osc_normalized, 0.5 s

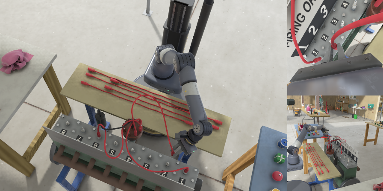R 643 257 135, 39 -35 -85, -67 -74 0, 17. Base. Camera 1100 217 1419, -47 -15 -87, -37 93 4

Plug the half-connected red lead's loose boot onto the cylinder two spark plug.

[0.224, -0.025, -0.061, -0.135, -0.138, 0.170, 0.99, 0.000, 0.000, 0.000]
